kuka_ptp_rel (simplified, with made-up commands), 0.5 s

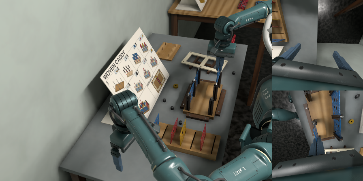R joints 124 57 -110 121 -71 89 -41, 370 -227 160, 0 -1 -100, 98 20 0, 2. L joints 130 70 -113 98 105 -103 27, 418 399 215, 0 0 -100, 0 100 0, 110. Torso joints 280. Base. Camera 31 855 954, 46 -62 -63, -83 -55 -8

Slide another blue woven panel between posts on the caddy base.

R: PTP_REL {A1 -6.76, A2 0.65, A3 -3.05, A4 2.51, A5 -7.92, A6 -6.05, A7 1.70}
R: GRIP(0.0)
